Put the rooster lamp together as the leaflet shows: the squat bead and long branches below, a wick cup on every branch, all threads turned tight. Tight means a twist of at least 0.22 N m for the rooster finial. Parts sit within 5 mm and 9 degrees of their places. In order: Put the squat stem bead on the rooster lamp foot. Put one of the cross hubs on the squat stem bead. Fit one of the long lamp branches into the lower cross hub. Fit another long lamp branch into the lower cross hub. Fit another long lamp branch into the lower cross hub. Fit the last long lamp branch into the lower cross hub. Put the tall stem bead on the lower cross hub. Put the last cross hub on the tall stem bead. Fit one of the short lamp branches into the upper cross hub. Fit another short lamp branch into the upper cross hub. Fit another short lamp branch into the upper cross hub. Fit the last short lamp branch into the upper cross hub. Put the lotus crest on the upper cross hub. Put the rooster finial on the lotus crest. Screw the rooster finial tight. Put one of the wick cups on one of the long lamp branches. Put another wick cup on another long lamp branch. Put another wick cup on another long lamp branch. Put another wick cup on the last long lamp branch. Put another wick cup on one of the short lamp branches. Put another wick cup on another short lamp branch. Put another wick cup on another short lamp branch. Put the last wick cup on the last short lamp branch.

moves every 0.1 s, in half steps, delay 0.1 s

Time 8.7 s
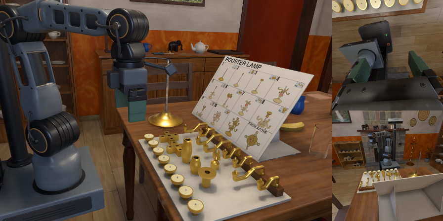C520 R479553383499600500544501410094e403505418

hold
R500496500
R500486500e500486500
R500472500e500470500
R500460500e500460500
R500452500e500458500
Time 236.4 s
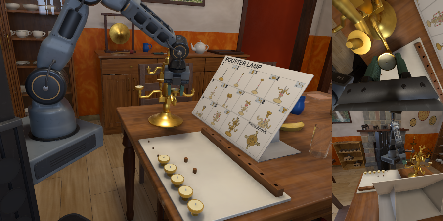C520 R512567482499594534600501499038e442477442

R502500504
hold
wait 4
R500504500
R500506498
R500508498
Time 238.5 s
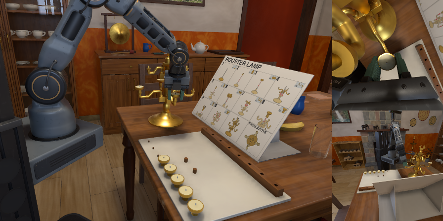C520 R512572483500594534600501499038e445479444

hold
hold
R500500500
hold
R500492498
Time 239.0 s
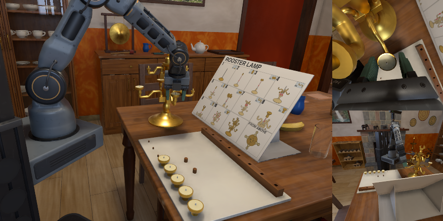C520 R512572483500594534600501499052e445479444

R501480494
R500474484
R497474472500498500500
R494488453502494500503
R491506431506490501500
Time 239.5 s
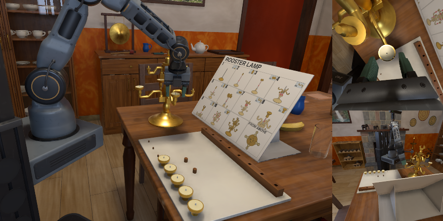C520 R512567478499594534600501500052e442477442

R490522417506488501500
R488532412506486501500
R488536414506486501500
R488538414506486501500
R488540414506486501500
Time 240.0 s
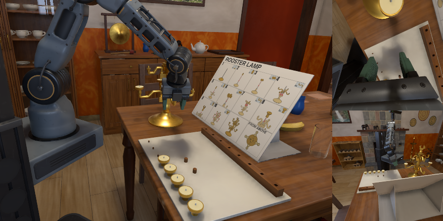C520 R508574455495591540599500512055e443477434

R488542414506488503500
R488542416506488503500
R488544416506486501500
R486546418504486500500
R488546418504488502500
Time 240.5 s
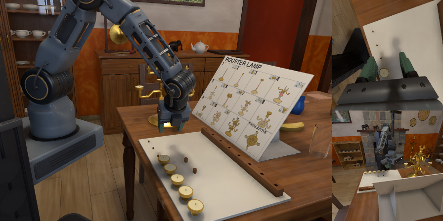C520 R504587430488588545596500526055e453483421

R489544427504488502500
R490542439504490500500
R492536457502492500500
R496526476502494502500
R497516490
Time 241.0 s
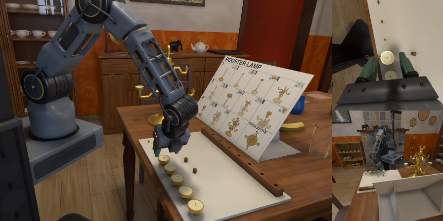C520 R502597416482586548594500535055e460491412

hold
hold
hold
hold
hold
R500512502
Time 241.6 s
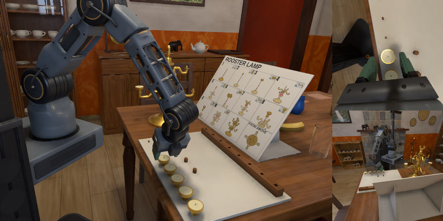C520 R502598415482586547594501535055e460491412

R500524504
R499532506
R500534504
R500526504
R500516502
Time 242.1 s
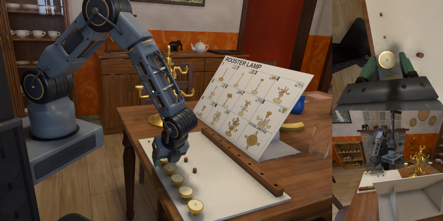C520 R502605416481586547594501535055e463494411

R498508502
hold
R500500500
R500500500500500498460
R500500500500500500460
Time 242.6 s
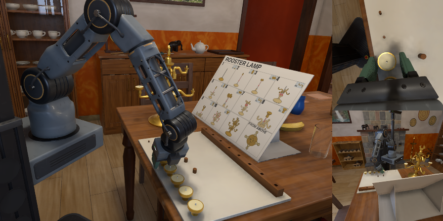C520 R502607417482586547594501535055e464496411

R500502500500500500460
hold
R500500500500500500460
R500500500500500500460
hold
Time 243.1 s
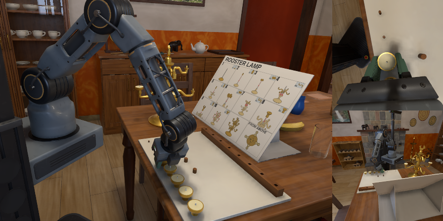C520 R502607417482586548594500535038e464496411

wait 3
R502486502
R505472507
R520462526500498500500
R535458550500496500500
R546458567500496502500
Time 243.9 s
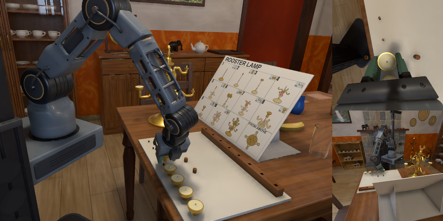C520 R505601420482586547593500536038e463492415

R547460577
R546462581502496500500
R544462583
R542464584500498500500
R540466586500496500500
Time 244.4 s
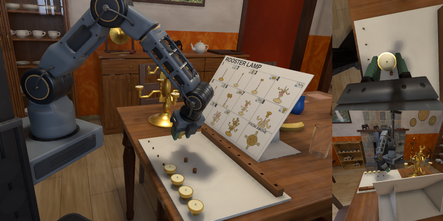C520 R516591440480586546592501539038e464492425

R538466588
R534466588502498500500
R532468587502496500500
R530468589
R527468593500496500500
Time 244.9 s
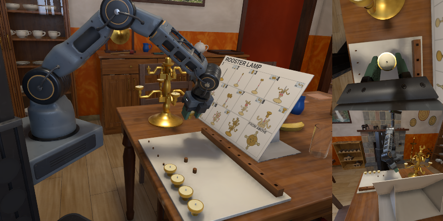C520 R527581466477586545591501542038e467495438

R525468593
R523470593500498502500
R519472594502496502500
R515472596502496500500
R513472596
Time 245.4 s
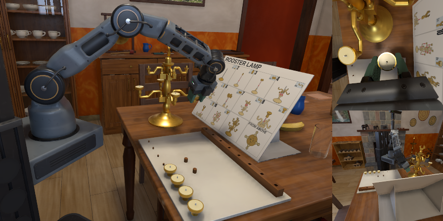C520 R534573492475586544589503545038e470502450

R511474595500496500500
R507476595
R504482587502498500500
R501488572502498500500
R499496550
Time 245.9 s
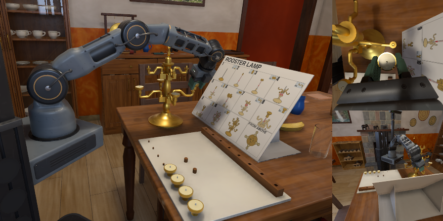C520 R536567517473586543588503548038e473514462

R499502530
R499502512
hold
R500500500
hold
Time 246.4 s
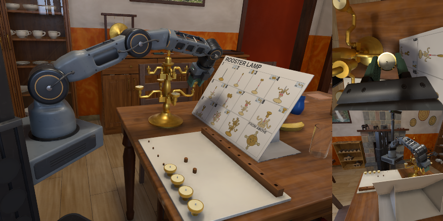C520 R536567523473586544588503548038e474516464

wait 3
R500504500500498500500
R500506500
R500508500
R500508500
R500510500
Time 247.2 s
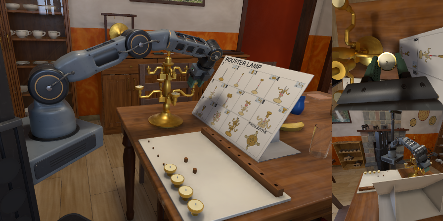C520 R536568523473586543587503549038e474517464

R500512500
R500510500
R500510500
R500510500
R500508500
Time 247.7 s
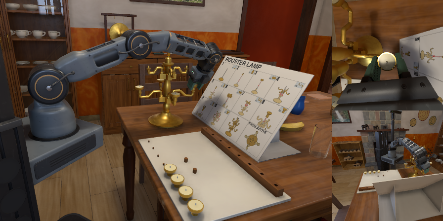C520 R536571523473586543587503549038e474518464

R500504500
hold
hold
R500502500500500500514
hold
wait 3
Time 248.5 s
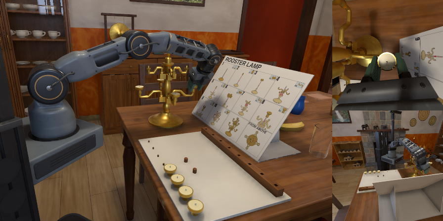C520 R536572523473586544587503549042e474518464

hold
hold
hold
R500492496
R505480490
R508468477
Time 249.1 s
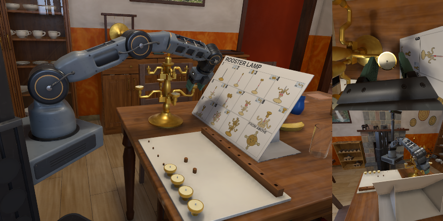C520 R536571522473586544587503549052e474518464

R510460459
R502464436
R492480415
R485496402498504500500
R482506400494508497500
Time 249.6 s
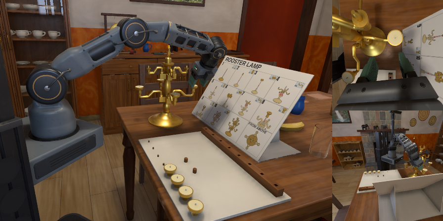C520 R536563506473586544588503548052e472508457

R479514402494510497500
R477518403494512497500
R477522403492514497500
R475524403492512497500
R475526405492512497500
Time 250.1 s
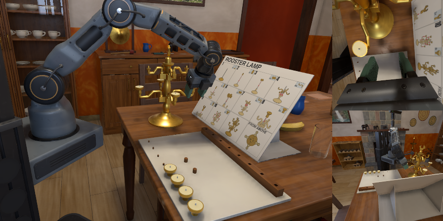C520 R529569476481589542593502537052e462491442

R475528405492512497500
R473528405492512497500
R473530405494512497500
R473530407494512497500
R473532407492512497500
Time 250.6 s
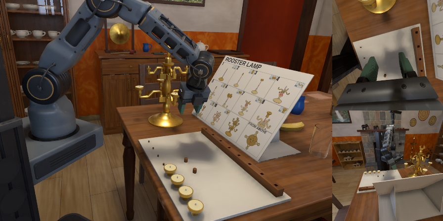C520 R522577450489592538597501525052e457485431

R473532407492512497500
R473534407492514499500
R473534407492514499500
R475536407492512497500
R473536409494510497500
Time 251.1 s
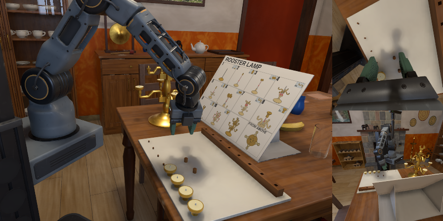C520 R515585427495594534599501514052e454484424

R472538411496506500500
R474538417496504502500
R477536427
R483532446
R489524469
